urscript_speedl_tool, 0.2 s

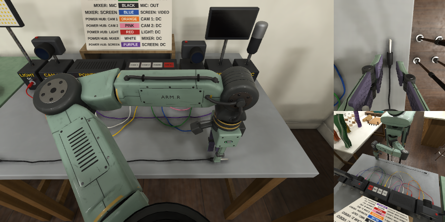R 152 450 259, 5 100 0, 1 0 -100, 26. Base. Head 0 46. Camera 1321, 0 72 70, 100 0 0

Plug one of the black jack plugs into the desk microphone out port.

speedl(in_tool([-0.023, -0.001, 0.082, 0.00, 0.00, 0.00]), a=5)
rq_move(201)
set_base([0.000, 0.000, 0.00])
set_head([0.00, 0.00])
